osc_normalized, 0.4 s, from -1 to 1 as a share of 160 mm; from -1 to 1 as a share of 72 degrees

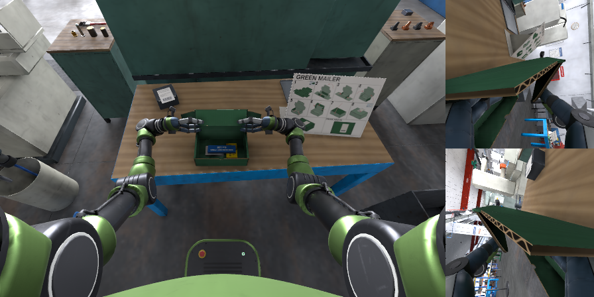R 629 -88 992, 14 96 -22, 31 -26 -91, 53, tips 0 -37 146, 12 33 147, -12 33 147. L 628 107 992, 15 -96 -23, -31 -26 91, 53, tips 0 36 145, 12 -34 146, -12 -34 146. Base. Head 0 58. Camera 103 0 1637, 53 0 -85, 0 -100 0

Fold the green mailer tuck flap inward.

[-0.050, -0.114, 0.063, 0.000, 0.000, 0.000, 0.03, 0.000, -0.024, -0.001, 0.000, 0.029, 0.000, 0.000, 0.027, -0.002, -0.049, 0.116, 0.064, 0.000, 0.000, 0.000, 0.05, 0.000, 0.030, -0.001, 0.000, -0.023, 0.000, 0.000, -0.023, 0.000, 0.000, 0.000, 0.000, 0.000, 0.000]
